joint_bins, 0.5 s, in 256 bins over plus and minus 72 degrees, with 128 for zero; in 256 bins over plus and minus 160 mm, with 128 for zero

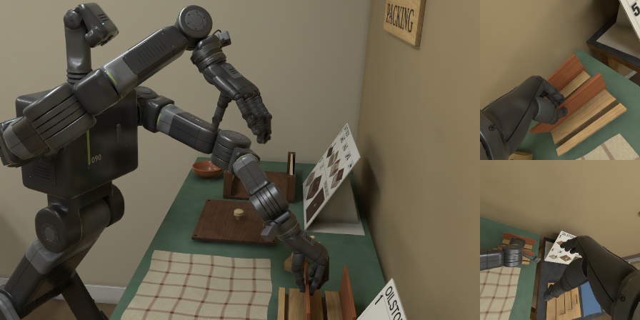R joints 115 27 -74 84 -103 99 -126, 521 -110 478, 0 0 -100, 100 0 0, 96, tips 15 -12 123, 21 106 124, 4 106 125, -13 107 122, -28 104 102. L joints 76 1 -83 49 40 -70 70, 654 8 94, 0 1 -100, -97 -25 0, 3, tips 16 -35 124, 22 -54 126, 4 -53 125, -13 -50 122, -27 -49 109. Torso joints 338. Base. Camera 994 -1031 766, -43 84 -32, 89 46 3

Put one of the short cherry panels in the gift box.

128 128 128 128 128 128 128 255 128 128 128 128 128 128 128 128 128 128 128 128 128 128 128 142 134 132 142 138 112 126 0 128 128 128 128 128 128 128 128 128 128 128 128 128 128 128 127 128 128 128
